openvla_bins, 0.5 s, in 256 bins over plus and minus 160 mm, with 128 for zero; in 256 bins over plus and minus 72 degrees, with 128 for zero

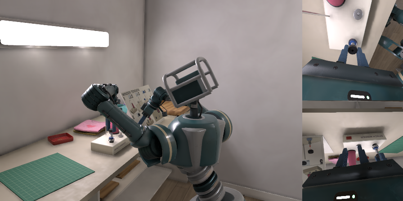R -62 129 1364, -54 79 28, -18 21 -96, 31. L -210 151 1282, -3 98 21, 87 13 -48, 26. Base. Camera 553, 3 -98 -21

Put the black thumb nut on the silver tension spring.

128 128 128 128 128 128 71 128 132 129 128 128 128 47 128 128 128
